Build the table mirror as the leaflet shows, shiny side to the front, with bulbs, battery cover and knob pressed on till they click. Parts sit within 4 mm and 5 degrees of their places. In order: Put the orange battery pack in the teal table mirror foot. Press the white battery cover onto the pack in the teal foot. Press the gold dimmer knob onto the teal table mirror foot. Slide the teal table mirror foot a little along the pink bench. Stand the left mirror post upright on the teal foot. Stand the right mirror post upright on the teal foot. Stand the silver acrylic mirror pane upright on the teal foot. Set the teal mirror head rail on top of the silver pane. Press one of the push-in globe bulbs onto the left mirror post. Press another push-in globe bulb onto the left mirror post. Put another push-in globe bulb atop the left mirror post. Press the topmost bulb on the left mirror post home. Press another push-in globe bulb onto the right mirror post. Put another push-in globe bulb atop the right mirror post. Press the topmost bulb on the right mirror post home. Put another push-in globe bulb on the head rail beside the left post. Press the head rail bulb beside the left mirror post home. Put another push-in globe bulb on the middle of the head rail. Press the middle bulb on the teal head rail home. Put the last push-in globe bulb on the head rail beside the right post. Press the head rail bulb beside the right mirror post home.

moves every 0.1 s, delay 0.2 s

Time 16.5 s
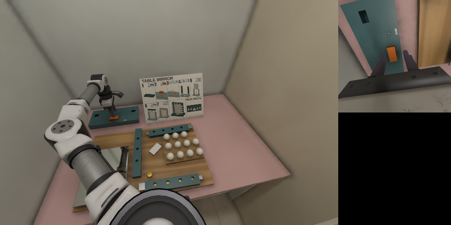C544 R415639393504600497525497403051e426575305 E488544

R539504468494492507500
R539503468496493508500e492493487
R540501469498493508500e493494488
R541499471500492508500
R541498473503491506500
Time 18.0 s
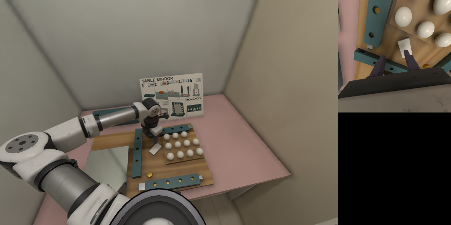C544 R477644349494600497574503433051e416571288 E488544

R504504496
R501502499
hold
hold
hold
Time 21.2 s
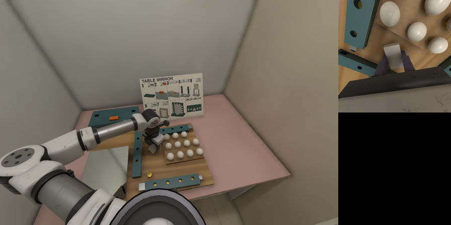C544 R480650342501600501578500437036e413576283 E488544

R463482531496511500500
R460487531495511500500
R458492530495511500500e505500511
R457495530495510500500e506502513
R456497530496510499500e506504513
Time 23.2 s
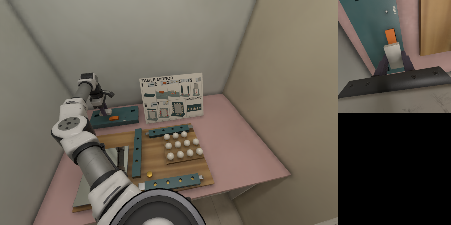C544 R399638393502600500520499402036e429576309 E488544

hold
hold
hold
hold
hold
R507506501
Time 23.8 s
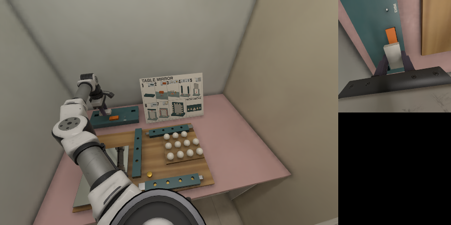C544 R399638394501600501519500402036e429576309 E488544

R513512502499500501500
R517516503
R518517503499499500500
R514516502
R508513501
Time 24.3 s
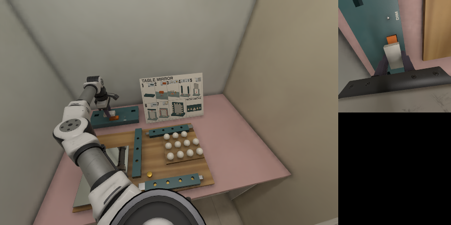C544 R404643395500600500519500402036e429578308 E488544

R504508501
R501505500
R500506500
R500509500
R500507500
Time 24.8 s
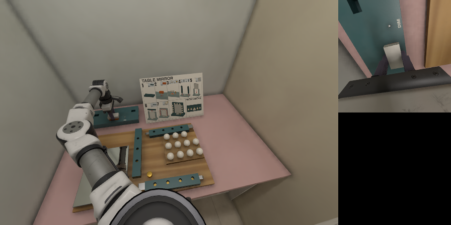C544 R408648395501600499520499402036e429581309 E488544

R500503500
R500501500
hold
hold
hold
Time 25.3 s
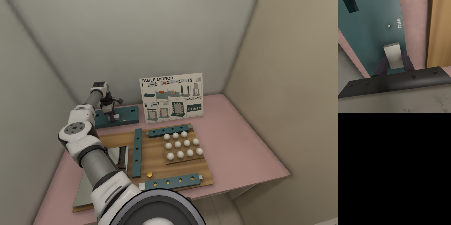C544 R407651395501600499520499402036e429582309 E488544

R500503500
R500508500
R500510500
R500511500
R500513500
R501513500
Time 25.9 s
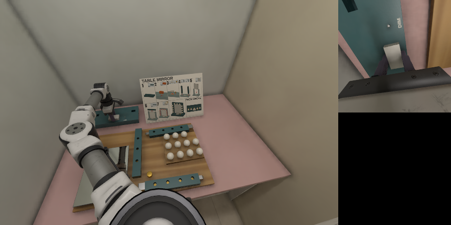C544 R407653396501600500520500402036e429583310 E488544

hold
R501513501
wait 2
R501506501
R501500501
R501498501
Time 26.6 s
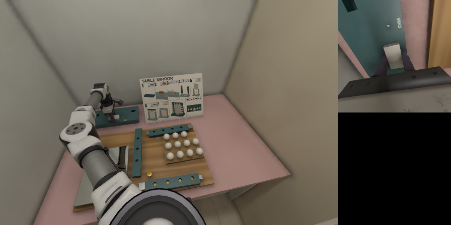C544 R407653396501600500520500402036e429583310 E488544

R501497501
R501496501
hold
hold
R501498501
R501500501499500501516
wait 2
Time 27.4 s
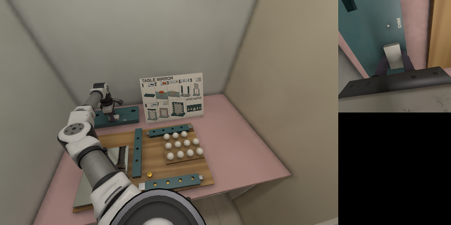C544 R407653395501600500520500402036e429583308 E488544

hold
hold
R500500500499500500500
hold
hold
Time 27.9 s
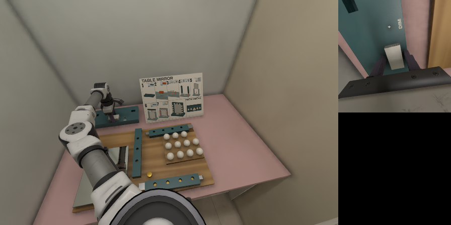C544 R408653396500600499520499402052e429583309 E488544

hold
R499500499
R499498499
R500487500
R501475500500500500489
R506466495499502499500
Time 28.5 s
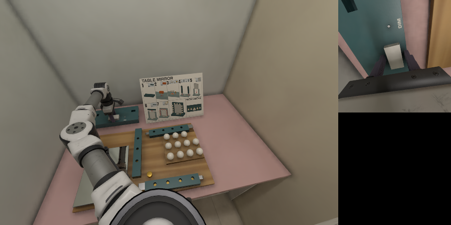C544 R408653395501600499520499402052e430583309 E488544

R512466489498505497500
R521476479497510495500
R531489470495514494500
R534499464495517495500
R534503461496518495500
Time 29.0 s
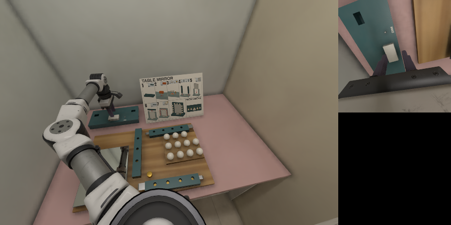C544 R413637391504600496512496401041e425575304 E488544

R534505459497518496500
R535506459498518496500
R535506458498517496500
R534504458498517495500
R534501458499518495500
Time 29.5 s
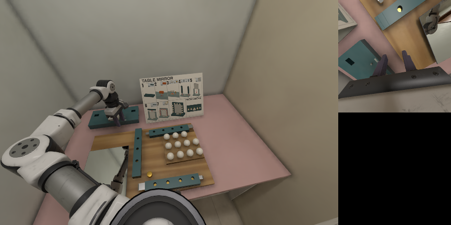C544 R429638372508599489482491402041e415574287 E488544

R534500457499517495500
R533500457499517494500
R533500457498517494500e494510477
R532501457498518494500e495511479
R531504458497518493500e496508482
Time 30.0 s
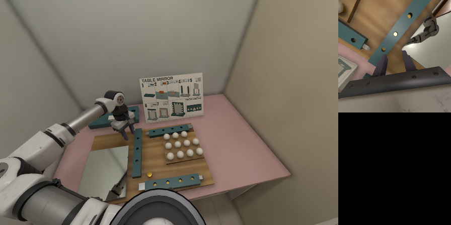C544 R448638350511598485452492413041e410575272 E488544

R530508458496517493500e497508485
R530510459496517494500e498511488
R529513461497517494500
R528515465497515494500
R522515472498512495500
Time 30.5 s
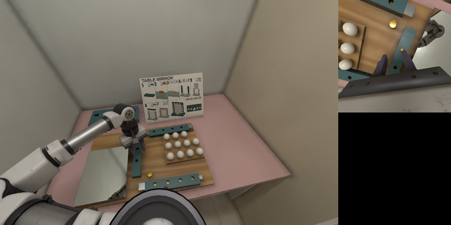C544 R466641325515596476423496436041e408580263 E488544

R516512481499508497500
R508507490499504498500
R503504496499502499500
hold
hold
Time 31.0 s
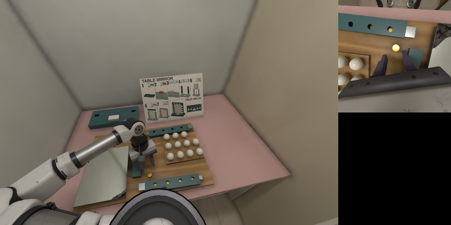C544 R476648312517594471412501452041e408586261 E488544

hold
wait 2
R501508492501500500500
R502517485
R502520488
R501518496
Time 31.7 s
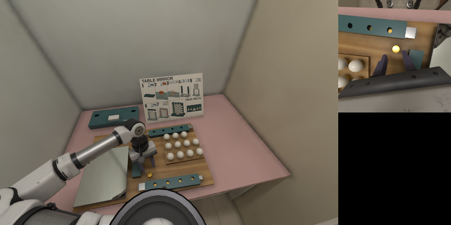C544 R477650310517594471412501452041e408587259 E488544

R500512500
R500505500
R500501500
hold
R500500500500500500460
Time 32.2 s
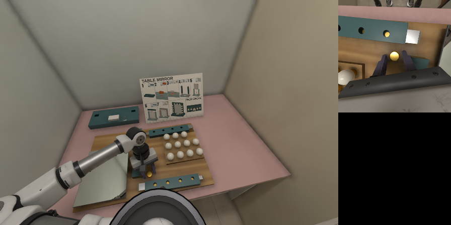C544 R477657307517594471412501452041e408590257 E488544

R500500500
hold
hold
hold
hold
hold
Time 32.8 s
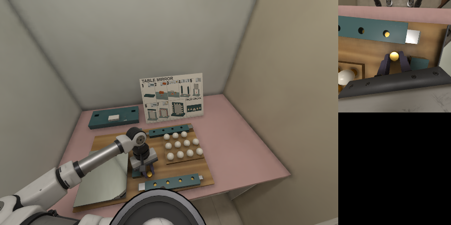C544 R477657307517594471412501452025e408590257 E488544

hold
R500488500
R500475502500499500500
R497468511499496500500
R492468523497491499500e500491510
R487473536496486499500e501492516
R482479544496484499500
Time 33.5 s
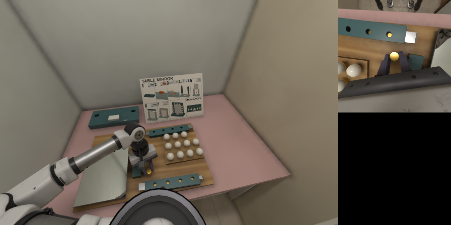C544 R477649309518594471413501450025e408586258 E488544

R478484548496482499500
R475489549496482500500
R472493548496482501500
R470495547497481501500
R467498546498481502500
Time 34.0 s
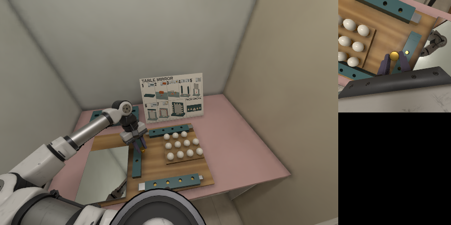C544 R466637332529591470432498427025e409582269 E488544

R466500545498481502500
R465501545499481503500
R465502546500481503500
R465502546501481503500
R466501547502480503500
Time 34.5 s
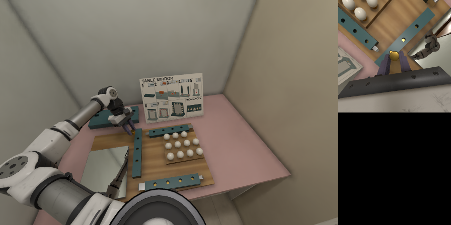C544 R449636357536590477461492408025e413580282 E488544

R466500547503480503500
R465499547504481503500
R465500544505482504500
R466501540505483504500
R471503530504486504500
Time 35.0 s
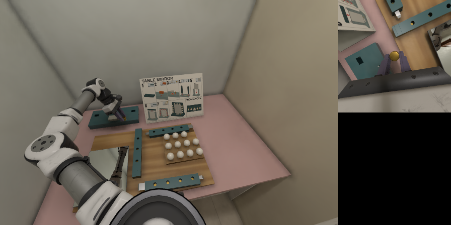C544 R430636382539592492497493400025e420579297 E488544

R478505520503490504500
R487505511502494503500
R495504505
hold
hold
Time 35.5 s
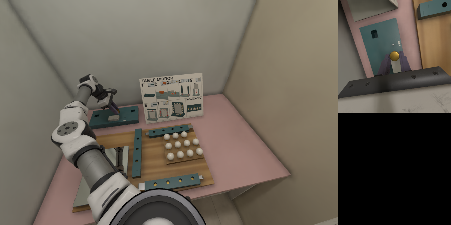C544 R417637396534594506519499402025e428579308 E488544

R499501500
hold
hold
hold
hold
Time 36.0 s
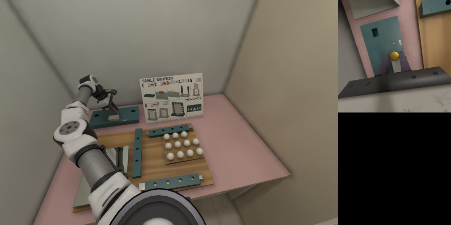C544 R417638397534594507520500402025e428580308 E488544

R511509501
R520517502
R521521503
R517518503
R510513501
R503507500
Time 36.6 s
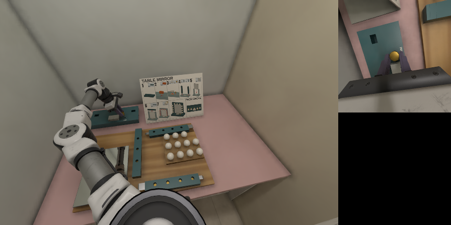C544 R424645397534594506520500402025e427582307 E488544

R500507500501500500500
R500509500
R500508500
hold
hold
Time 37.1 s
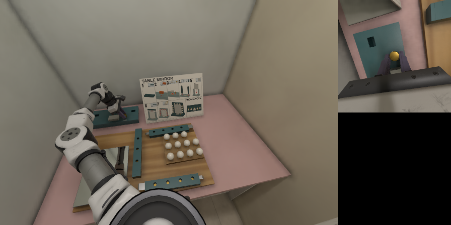C544 R426649398534594507519501402025e427585306 E488544

R500501501
R500498501
R500500501
R501504500
R501506500
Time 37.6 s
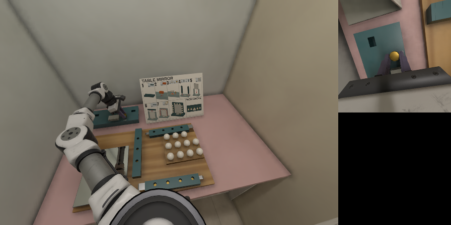C544 R426649398534594507520500402025e427585306 E488544

hold
R500506500
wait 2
R500501499
R500498498
R500500498
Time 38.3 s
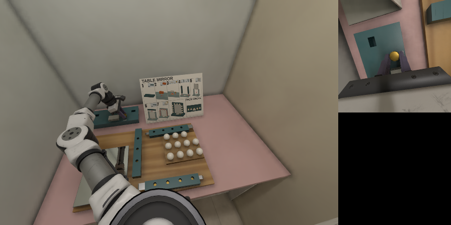C544 R425649398534594507520501402025e428586307 E488544

R499504499
R499506500
hold
R500506500
hold
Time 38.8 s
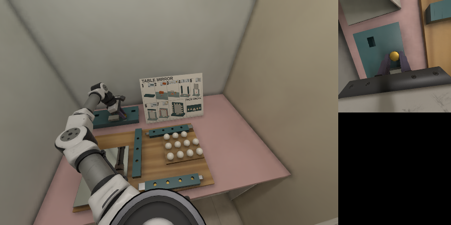C544 R425649398534594508519501402025e427586306 E488544

hold
R499501501
R499498502
R500500502
R501504501
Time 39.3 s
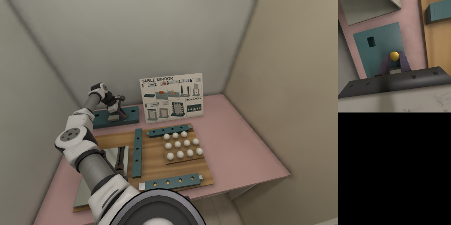C544 R425649398534594508519501402025e427585306 E488544

R500505500
R500505500
hold
hold
hold
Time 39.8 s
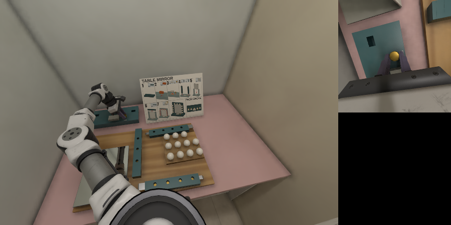C544 R425650398534594507519500402025e428586307 E488544

R500503501
R500508501
R501510501
R500512501500500500500
R500513500
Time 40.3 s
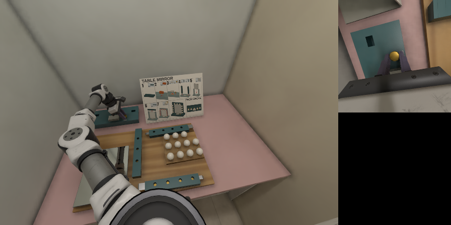C544 R425651398534594507519500402025e428587307 E488544

R500514501
hold
hold
R501506501
R501500501
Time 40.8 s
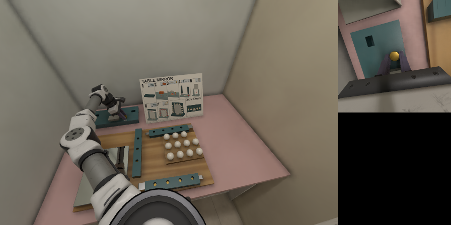C544 R425652399535593507519501402025e428587308 E488544

R501498501
R500496501
hold
hold
R501498501
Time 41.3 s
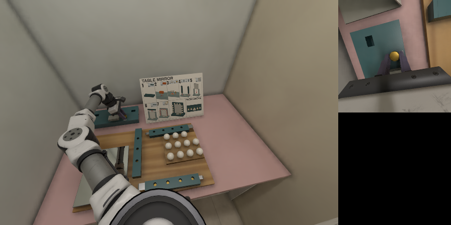C544 R425651398534594507519500402025e428587307 E488544

R501499501500500500516
hold
R500500501
hold
R500500500
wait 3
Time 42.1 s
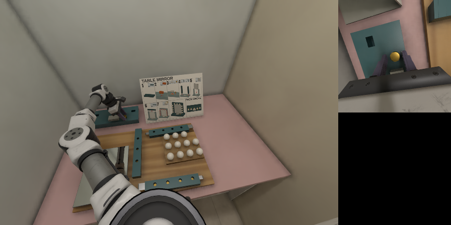C544 R425651398534594507519500402041e428587307 E488544

hold
R500495501501495499500
R500490502502490499500
R500486502502485499500
R500483502502483498500
R499482502503482498500
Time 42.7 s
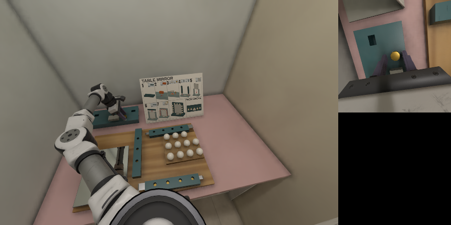C544 R425650398534593509524501403041e426586305 E488544

R498483503503481498500
R496486506503481498500
R494491509503481498540
R492497510503481498540
R491501511503482498540
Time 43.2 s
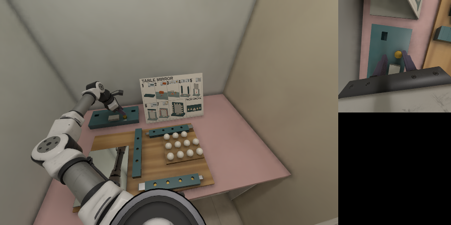C544 R425641400531592524554504416041e420582296 E488544

R489503512503482498540
R487505513503481499540
R487506514503481499539
R487506514503482499500
R487506514503482498500
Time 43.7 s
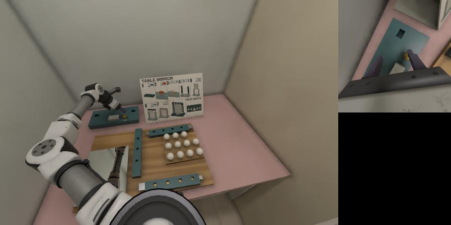C544 R419641406522589540582505443076e419583294 E488544

R486505514503481498500
R486505514503481499500
R486505514503481499500
R486505514503481499500
R486505514503482499500
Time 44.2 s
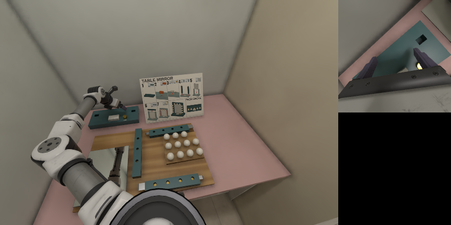C544 R412644414509586550597504475100e420583296 E488544

R487505513503482499500
R487505511503483499500
R490504509503487499500
R493502507502491499500
R496501504501494500500
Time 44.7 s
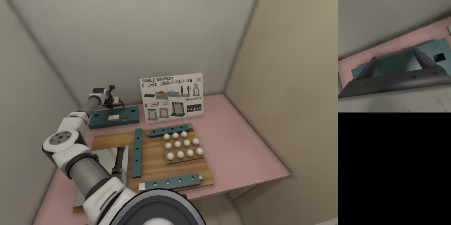C544 R404647421494584554600501510100e423583301 E488544

R498501502500497500500
hold
hold
hold
hold
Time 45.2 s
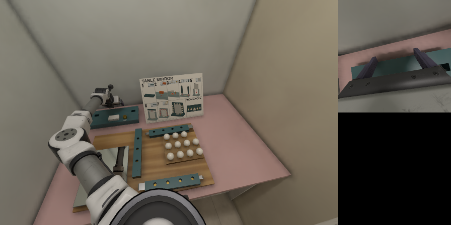C544 R402647423489583555598500519100e425584303 E488544

hold
R499509505
R498517511
R499521513
R499519511
R500512502
R502506492
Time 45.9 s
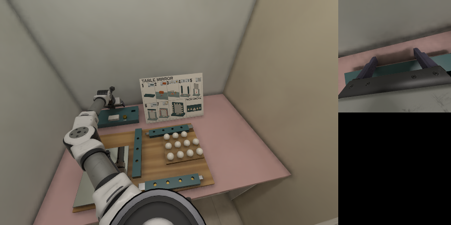C544 R401655427490583555598500519100e430588308 E488544

R502502486
R503502483
R504503479
R503504476e484490480
R502504478e486491482
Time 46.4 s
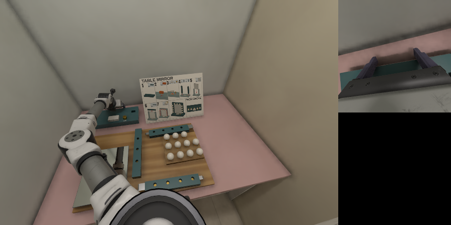C544 R402656424489582557598500519100e427589305 E488544

R502505481
R502505484
R501505488
hold
R500505492
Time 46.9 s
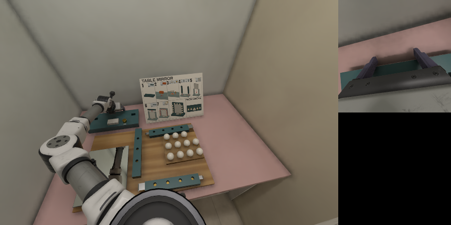C544 R404656418489582556598500520100e421585298 E488544

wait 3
R499498497
R498490501
R498476502
R500467503
R500462502
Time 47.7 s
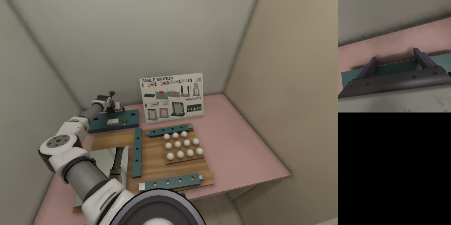C544 R403654417489583555598500520100e421584298 E488544

R501462501
R500467501
R500476501
R500487500
R500493500
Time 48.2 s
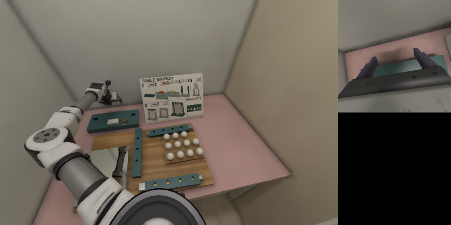C544 R403635418489583555598500519100e420575297 E488544

hold
hold
hold
hold
B499500500
B490501500
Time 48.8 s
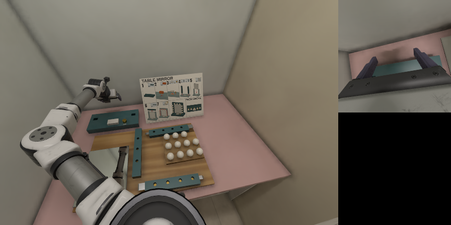C544 R403631418489583555598500519100e420573297 E488544

B475502499
B461503499
B454503499
B456503499
B466502499
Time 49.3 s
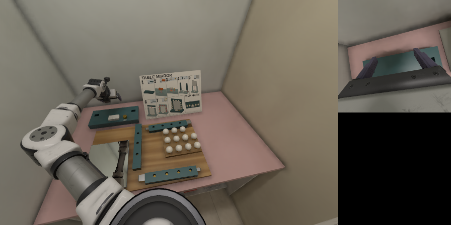C544 R403632418489583555598500519100e420573297 E488545

B482501499
hold
hold
hold
hold
